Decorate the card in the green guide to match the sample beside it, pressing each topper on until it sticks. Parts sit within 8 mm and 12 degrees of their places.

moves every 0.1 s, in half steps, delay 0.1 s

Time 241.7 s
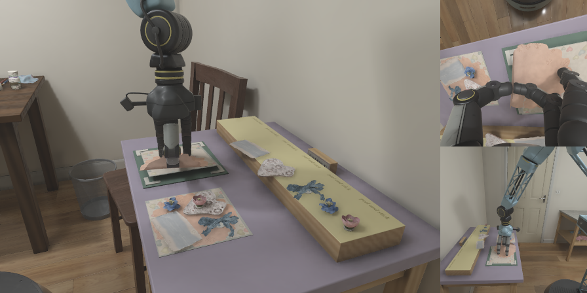C524 R477580410502599486489514598000t500488658i530596676m500505660r470596676e412417444

R498504511488500500500
R499502515485500499500
R497502517484500499500
R497502515486500501500e477530572
R497502515486500501500e478528565
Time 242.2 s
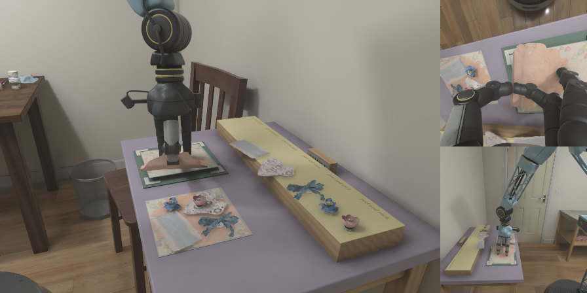C524 R477579411502598482489519598000t500488658i530594677m500505660r470594677e409419451

R497504517485500499500e479526559
R497504517e482524552
R497504515490500500500
R498504511
R498504509492500500500
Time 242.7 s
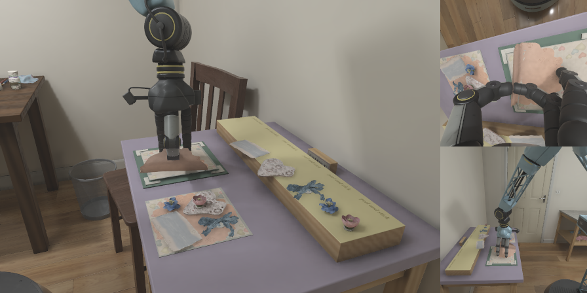C524 R476578415503597477489523597000t500488657i530593677m500506660r470594677e406422458

R498504509
R498504509
hold
R498504502
hold
